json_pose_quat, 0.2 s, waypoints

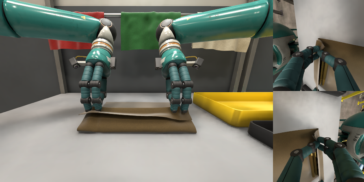R 408 -96 51, -54 0 -84, -84 1 54, 0, tips 0 -5 145, 12 5 147, -12 4 147. L 410 100 52, -54 0 -84, 84 -1 -54, 0, tips 0 5 146, 12 -4 147, -12 -4 147. Base. Head 0 13. Camera 193 0 135, 98 0 -22, 0 -100 0
{"right": {"position": [0.408, -0.096, 0.051], "rotation": [0.200, 0.675, -0.682, -0.201], "gripper": 0.000, "thumb": [0.000, -0.005, 0.145], "index": [0.012, 0.005, 0.147], "middle": [-0.012, 0.004, 0.147]}, "left": {"position": [0.410, 0.100, 0.052], "rotation": [0.195, -0.681, -0.677, 0.199], "gripper": 0.000, "thumb": [0.000, 0.005, 0.146], "index": [0.012, -0.004, 0.147], "middle": [-0.012, -0.004, 0.147]}, "base": [0.000, 0.000, 0.000], "head": [0.001, 0.219]}

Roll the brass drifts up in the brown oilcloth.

{"right": {"position": [0.410, -0.097, 0.050], "rotation": [0.199, 0.675, -0.682, -0.199], "thumb": [0.000, 0.015, 0.133], "index": [0.012, -0.012, 0.138], "middle": [-0.012, -0.013, 0.138]}, "left": {"position": [0.411, 0.100, 0.051], "rotation": [0.200, -0.680, -0.677, 0.200], "thumb": [0.000, -0.016, 0.133], "index": [0.012, 0.013, 0.138], "middle": [-0.012, 0.013, 0.138]}, "head": [0.001, 0.221]}
